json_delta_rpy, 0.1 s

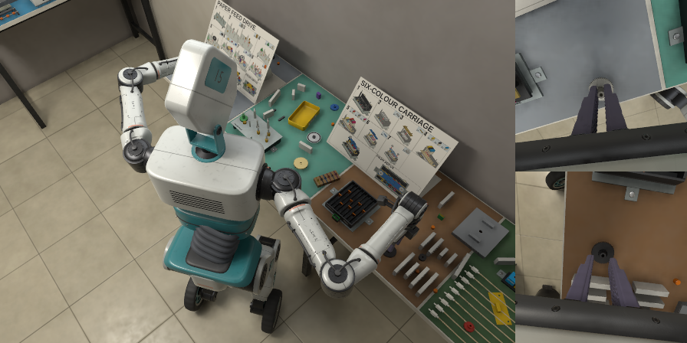R 63 -601 867, 0 0 -100, 83 -55 0, 27. L 555 222 827, 0 0 -100, -69 -72 0, 12. Base. Camera -596 -405 2150, 53 20 -82, 28 -96 -6

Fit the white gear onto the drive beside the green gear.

{"left": {"position": {"x": 0.0, "y": 0.0, "z": 8.0}, "grip": 0.00}}
